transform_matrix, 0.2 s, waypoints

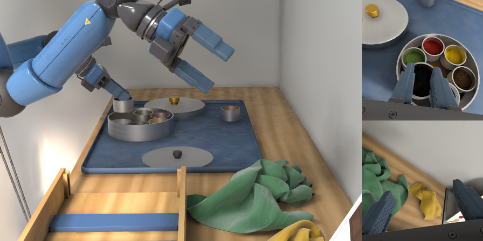R 627 -397 281, 78 -26 -57, 29 -66 69, 94. L 418 162 102, 73 14 -67, 19 -98 0, 28. Camera 546 -1460 491, 2 96 -27, 100 -2 -2
right matrix: 0.552 0.291 0.782 0.627 0.708 -0.658 -0.255 -0.397 0.440 0.695 -0.569 0.281; gripper: 0.094
left matrix: 0.659 0.186 0.729 0.418 0.125 -0.982 0.138 0.162 0.742 0.001 -0.670 0.102; gripper: 0.028

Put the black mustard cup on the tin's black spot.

right matrix: 0.552 0.291 0.782 0.627 0.708 -0.658 -0.255 -0.397 0.440 0.695 -0.569 0.282
left matrix: 0.659 0.187 0.728 0.418 0.126 -0.982 0.138 0.162 0.741 0.001 -0.671 0.098; gripper: 0.030
